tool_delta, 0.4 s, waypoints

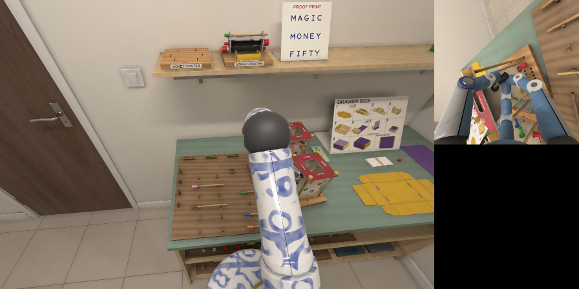R 308 619 459, 62 71 -33, -39 64 66, 5, tips 0 -20 146, 6 3 146, -5 2 146. Base. Head -2 43. Camera 1563, 0 68 73, 100 0 0

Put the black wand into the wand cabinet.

R507502496500500500501t500499500i501500500m499501500 E500500
